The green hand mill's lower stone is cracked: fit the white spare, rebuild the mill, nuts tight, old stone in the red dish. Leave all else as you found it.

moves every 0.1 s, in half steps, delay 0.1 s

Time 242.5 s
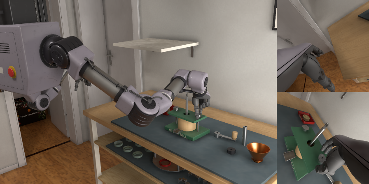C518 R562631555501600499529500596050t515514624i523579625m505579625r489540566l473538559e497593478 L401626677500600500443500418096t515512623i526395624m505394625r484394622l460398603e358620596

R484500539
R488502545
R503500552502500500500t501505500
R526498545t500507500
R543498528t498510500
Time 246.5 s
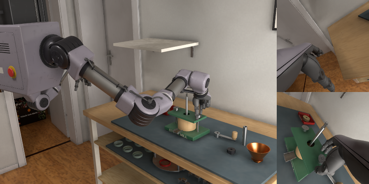C518 R562632554500600500529500596053t516511624i523579625m505579625r489540566l473538559e497592476 L401626677500600500443500418096t515512623i526395624m505394625r484394622l460398603e358620596

R498500500t499503500
hold
hold
hold
R502500504
R504500508
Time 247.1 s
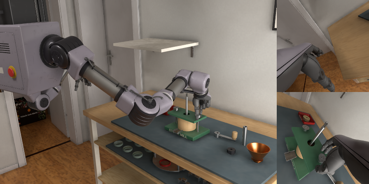C518 R562632554500600500529500596050t515514625i523579625m505579625r489540566l473538559e497592476 L401626677500600500443500418096t515512623i526395624m505394625r484394622l460398603e358620596

R505500510
R503498512
R503498512
R499500512
R495500510
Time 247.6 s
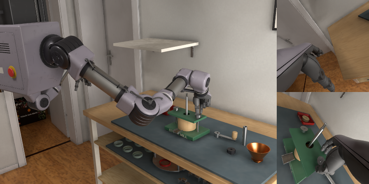C518 R563632557500600500529500596051t515513625i523579625m505579625r489540566l473538559e497595480 L401626678500600500443500418096t515512623i526395624m505394625r484394622l460398603e358620596

R491500510
R491500512
R493500514t501504500
R493500514
R493500514t501507500
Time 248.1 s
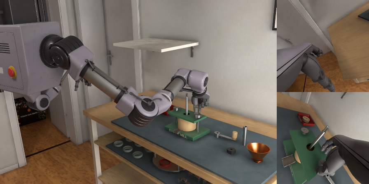C518 R561632559500600500529500596055t514510625i523579625m505579625r489540566l473538559e497596482 L401626677500600500443500418096t515512623i526395624m505394625r484394622l460398603e358620596

R495500516
R499500516t501509499
R501500516
R503498516t500510499
R505498514t499509499
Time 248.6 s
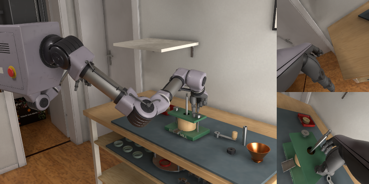C518 R560632563500600500530500596051t517514624i523579625m505579625r489540566l473538559e496598486 L401626677500600500443500418096t515512623i526395624m505394625r484394622l460398603e358620596

R509498513t498507500
R509498511t497505500
R510500509t496502500
R512500507t496500500
R514500505t496498500
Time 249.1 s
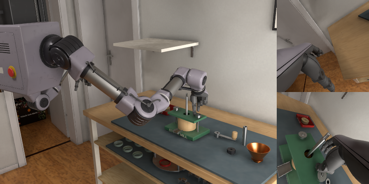C518 R562632566500600500530500596044t516520624i523579625m505579625r489540566l473538559e496599491 L401626678500600500443500418096t515512623i526395624m505394625r484394622l460398603e358620596

R514500505t496497500
R512500503t496496500
R512500501t497495500
R514500499t497495500
R514500497t497494500
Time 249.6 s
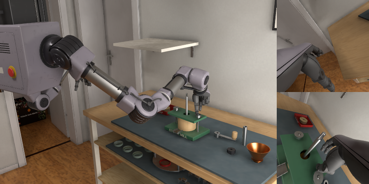C518 R564632567500600500530500596046t515519624i523579625m505579625r489540566l473538559e496599494 L401626678500600500443500418096t515512623i526395624m505394625r484394622l460398603e358620596

R512500493t497494500
R513502491t498493500
R513502489
R511502489t498492500
R507502486t499492500
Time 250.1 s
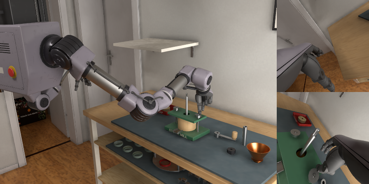C518 R568632565500600500529500596047t514517624i523579625m505579625r489540566l473538559e498597495 L401626678500600500443500418096t515512623i526395624m505394625r484394622l460398603e358620596

R505502484t499491500
R503502482t500491501
R501502482
R499504484t501491501
R497504486t502492500
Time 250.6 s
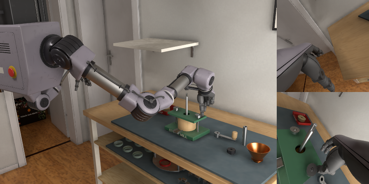C518 R569631562500600500529500596051t512513625i523579625m505579625r489540566l473538559e498596492 L401626678500600500443500418096t515512623i526395624m505394625r484394622l460398603e358620596

R495504486t503494500
R493504486t504495500
R491502485
R491502489t505498500
R490502491t505500500
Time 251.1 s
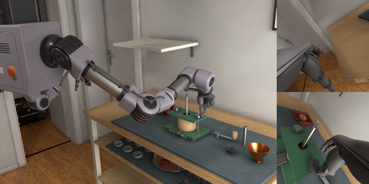C518 R568632559500600500529500596056t513509625i523579625m505579625r489540566l473538559e498595487 L401626677500600500443500418096t515512623i526395624m505394625r484394622l460398603e358620596

R488500493t504502500
R486502493t504503500
R486502495t504504500
R486500499t504505500
R486500501t503505500
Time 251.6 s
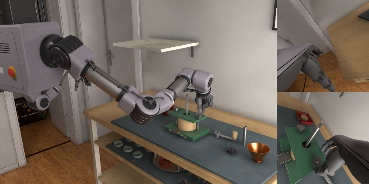C518 R565632557500600500529500596055t515510624i523579625m505579625r489540566l473538559e498595483 L401626677500600500443500418096t515512623i526395624m505394625r484394622l460398603e358620596

R486500501t503506500
R488500501t502507500
hold
R498500504t502507499
hold
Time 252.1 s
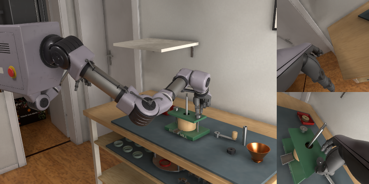C518 R563632557500600500529500596053t516512625i523579625m505579625r489540566l473538559e497595481 L401626677500600500443500418096t515512623i526395624m505394625r484394622l460398603e358620596

Rt501507499
R498500498t501508500
R495500490
R493500484
R493500484
R495500490t500501500
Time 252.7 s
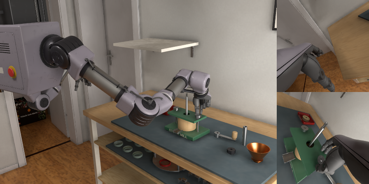C518 R562632555500600500529500596046t517519624i523579625m505579625r489540566l473538559e497593476 L401626678500600500443500418096t515512623i526395624m505394625r484394622l460398603e358620596

Rt499496500
Rt498495500
hold
R500500498
R500488498
